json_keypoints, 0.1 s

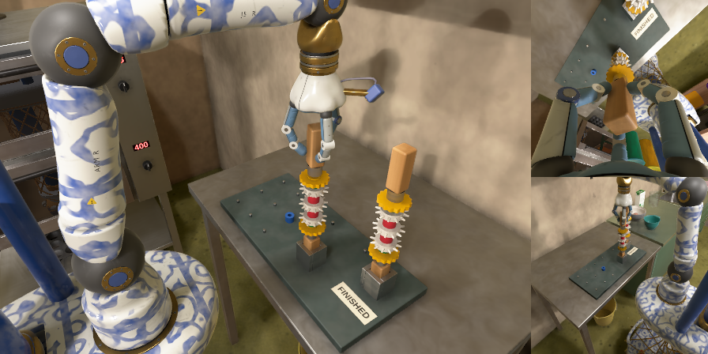R 444 -58 321, 0 0 -100, -98 -22 0, 27, tips 0 -22 145, 18 10 145, -20 11 145. Base. Camera 94 -488 661, 40 71 -58, 85 -52 -5
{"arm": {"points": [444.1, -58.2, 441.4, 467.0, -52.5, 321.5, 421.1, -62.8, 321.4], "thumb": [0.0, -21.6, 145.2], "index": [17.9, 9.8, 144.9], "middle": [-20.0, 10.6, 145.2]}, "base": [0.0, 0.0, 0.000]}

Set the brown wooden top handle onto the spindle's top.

{"arm": {"points": [444.0, -58.2, 441.2, 468.2, -52.2, 321.3, 419.8, -63.2, 321.2], "thumb": [0.0, -23.2, 145.3], "index": [19.2, 10.0, 144.9], "middle": [-21.4, 11.8, 145.4]}, "base": [-0.1, 0.1, 0.000]}
